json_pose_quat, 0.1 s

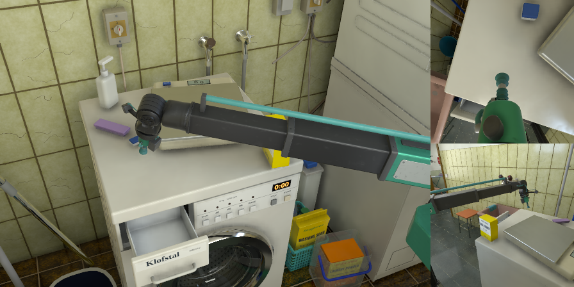R 531 851 1108, 34 14 -93, 64 -76 12, 40. Camera -473 951 1914, 75 -24 -62, -30 -95 1
{"arm": {"position": [0.531, 0.851, 1.108], "rotation": [0.007, -0.919, -0.349, -0.186], "gripper": 0.040}}

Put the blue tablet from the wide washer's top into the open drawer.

{"arm": {"position": [0.587, 0.855, 1.105], "rotation": [0.003, -0.919, -0.378, -0.113]}}
